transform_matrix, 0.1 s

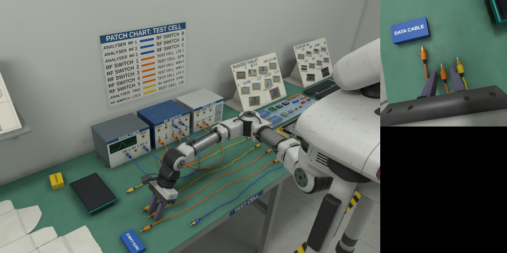R 610 366 816, 0 43 -90, 100 0 0, 31. Base. Camera -65 755 1666, 66 -54 -52, -62 -78 2
matrix: 0.001 1.000 0.004 0.610 0.905 -0.003 0.426 0.366 0.426 0.003 -0.905 0.816; gripper: 0.031
base: 0.000 0.000 0.000

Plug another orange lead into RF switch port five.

matrix: 0.001 1.000 0.005 0.610 0.905 -0.003 0.426 0.366 0.426 0.004 -0.905 0.814; gripper: 0.000
